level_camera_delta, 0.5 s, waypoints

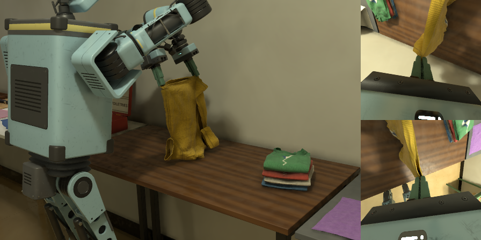R -88 277 1637, 29 93 -25, 70 -38 -61, 2. L 53 272 1791, 43 90 -7, -66 37 65, 4. Base. Camera 1408, -1 26 97, 100 5 0

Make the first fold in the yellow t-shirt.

R385631601505501509498 L387631603495502518498 B500500500
